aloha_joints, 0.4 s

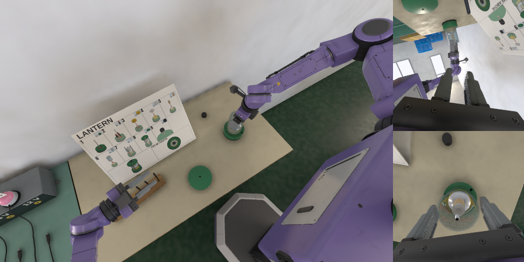R joints 100 51 60 120 52 71 43, 457 -169 126, 22 4 -97, 20 -98 0, 82. L joints 78 75 74 87 152 86 13, 469 273 223, 3 -99 -15, 91 -4 42, 27. Torso joints 827. Base. Camera 249 238 814, 37 -30 -88, -67 -74 -3
[1.363, 1.307, 1.286, 1.525, 2.652, 1.502, 0.227, 0.28, 1.739, 0.885, 1.042, 2.091, 0.901, 1.246, 0.752, 0.88, 0.827, 0.000, 0.000, 0.000]

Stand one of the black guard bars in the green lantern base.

[1.392, 1.309, 1.283, 1.540, 2.606, 1.462, 0.283, 0.28, 1.779, 0.903, 1.052, 2.115, 0.930, 1.278, 0.724, 0.88, 0.827, 0.000, 0.000, 0.000]
